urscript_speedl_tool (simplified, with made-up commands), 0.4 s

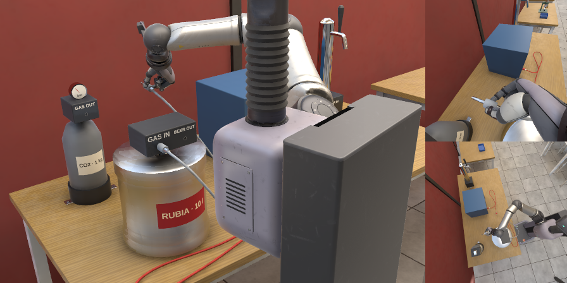R -187 388 1262, -66 67 34, 73 44 53, 4, tips 12 29 104, 13 52 105, 6 38 53, -9 36 47. Base. Camera 749, -2 41 91, 100 4 0

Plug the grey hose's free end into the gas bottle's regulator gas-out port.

speedl(in_tool([-0.113, -0.145, 0.135, 0.03, -0.01, 0.08]), a=5)
rq_move(255)
set_thumb([0.004, 0.000, -0.002])
set_index([0.000, 0.000, 0.000])
set_middle([0.000, 0.000, 0.000])
set_ring([0.000, 0.000, 0.000])
set_base([0.000, 0.000, 0.000])
